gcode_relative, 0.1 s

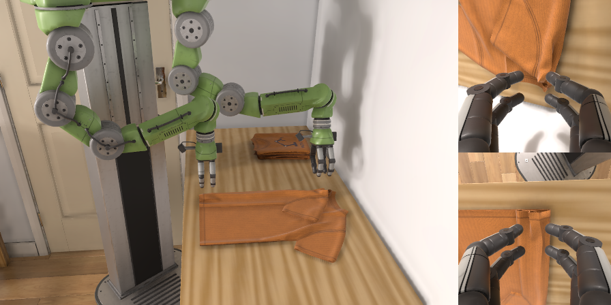R 224 121 867, 5 -3 -100, -81 59 -5, 30, tips 18 -23 147, 18 23 146, -18 23 147, -18 -23 146. L 456 442 883, 27 -19 -94, -76 56 -33, 30, tips 18 23 146, 18 -23 146, -18 -23 146, -18 24 146. Base. Camera 1112 -545 1554, -67 58 -46, 65 76 0

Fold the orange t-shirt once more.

T1 G91 G1 X8.5 Y-5.2 Z6.8 A0.0 B0.0 C0.0 S30.2
T2 G91 G1 X7.4 Y-9.6 Z9.7 A0.6 B0.7 C0.0 S30.3
